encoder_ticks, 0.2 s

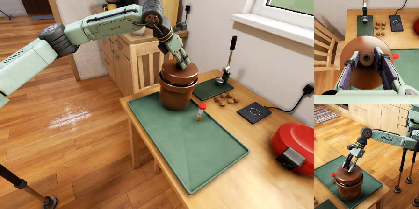R joints -36 104 76 73 -76 -77 142, 962 -31 254, 62 -3 -78, -5 -100 0, 40. Torso joints 581. Camera 515 -507 569, 43 60 -67, 85 -53 6
1643,3230,2910,2884,1180,1175,3668,40,581

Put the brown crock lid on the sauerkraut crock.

1642,3231,2908,2886,1180,1174,3667,31,582
